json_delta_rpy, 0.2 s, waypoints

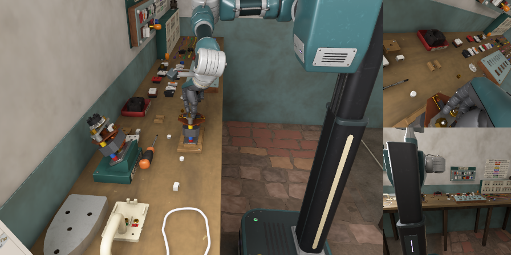R 433 82 935, 0 0 -100, 45 -89 0, 14, tips 15 26 124, 16 67 126, 6 43 72, -10 40 63, -22 40 56. Base. Camera 347 924 1375, 8 -86 -51, -100 -10 0

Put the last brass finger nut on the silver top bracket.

{"arm": {"position": {"x": 1.2, "y": -1.0, "z": 7.1}, "thumb": {"thumb_x": 0.2, "thumb_y": 0.1, "thumb_z": 0.0}, "index": {"index_x": -0.1, "index_y": -0.2, "index_z": 0.0}, "middle": {"middle_x": -0.1, "middle_y": 0.1, "middle_z": 1.1}, "ring": {"ring_x": 0.0, "ring_y": 0.0, "ring_z": 1.9}, "little": {"little_x": 1.0, "little_y": -0.1, "little_z": 1.2}}}
